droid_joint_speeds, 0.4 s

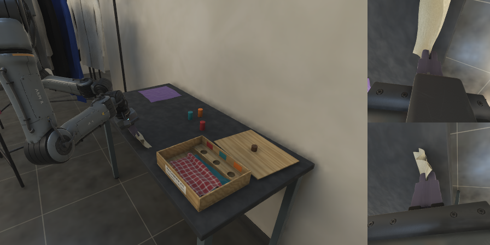R joints -1 21 -43 108 3 -79 -46, 390 -91 840, 35 1 -94, -94 0 -35, 2. L joints 2 20 -48 107 11 -80 -50, 390 73 842, 36 0 -93, -93 0 -36, 2. Torso joints 528. Base. Camera 85 -970 1402, 48 73 -48, 84 -55 1

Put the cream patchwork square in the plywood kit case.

[0.03, -0.65, 0.70, -0.18, -0.36, -0.58, -0.48, 1.00, 0.02, -0.57, 0.67, -0.17, -0.33, -0.54, -0.43, 1.00, 0.000, 0.000, 0.000, 0.000]
